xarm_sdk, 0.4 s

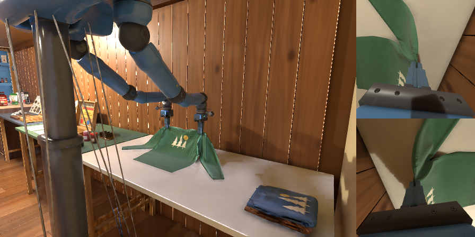R 680 -146 165, 0 0 -100, -100 0 0, 3. L 678 144 164, 0 0 -100, 100 0 0, 4. Base. Camera -428 -811 482, 78 60 -17, 61 -79 0
right.set_servo_cartesian([680.5, -146.3, 164.6, 180.0, 0.1, -90.2])
right.set_gripper_position(32)
left.set_servo_cartesian([677.9, 143.9, 164.3, -180.0, 0.2, 89.8])
left.set_gripper_position(32)
base.move(0.0, 0.0, 0.0)

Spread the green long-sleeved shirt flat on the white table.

right.set_servo_cartesian([680.4, -146.2, 199.2, 180.0, 0.0, -90.2])
right.set_gripper_position(14)
left.set_servo_cartesian([678.2, 144.2, 198.1, -180.0, 0.1, 89.8])
left.set_gripper_position(12)
base.move(0.1, -0.2, 0.0)
